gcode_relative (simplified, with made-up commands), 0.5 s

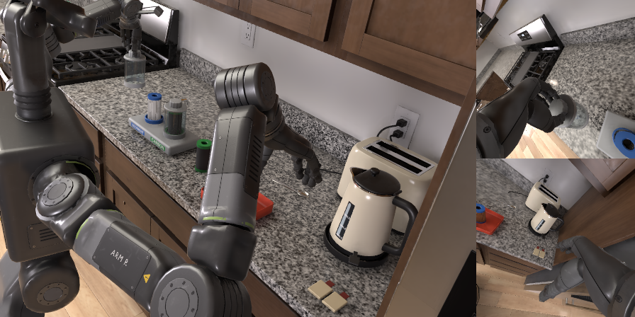R 339 -344 1272, 0 0 -100, 100 0 0, 96, tips 15 -12 123, 21 106 124, 4 106 125, -13 107 122, -28 104 102. L 436 674 1179, 0 0 -100, -43 -90 0, 32, tips 15 -24 124, 21 -71 126, 4 -71 126, -13 -65 122, -28 -66 109. Base. Camera -100 -848 1702, 49 71 -51, 85 -51 11

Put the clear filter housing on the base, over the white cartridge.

T2 G91 G1 X17.2 Y-84.0 Z24.2 A0.1 B-0.1 C8.2 S16.7
